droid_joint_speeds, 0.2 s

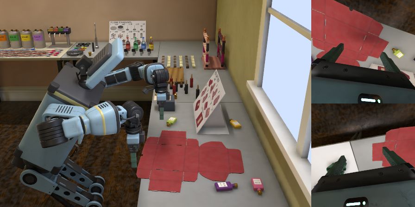R joints 24 115 21 113 117 -91 29, 411 -422 223, 0 0 -100, 0 100 0, 110. L joints 137 10 -83 78 -78 102 -110, 532 8 214, 0 0 -100, 0 100 0, 110. Torso joints 317. Base. Camera 507 -1611 1010, 0 91 -42, 100 -1 -2

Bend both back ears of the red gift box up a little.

[0.01, 0.01, 0.01, 0.02, 0.01, 0.00, 0.03, 0.00, 0.00, 0.03, 0.01, 0.04, 0.00, 0.00, 0.01, 0.00, 0.000, 0.136, -0.128, -0.44]
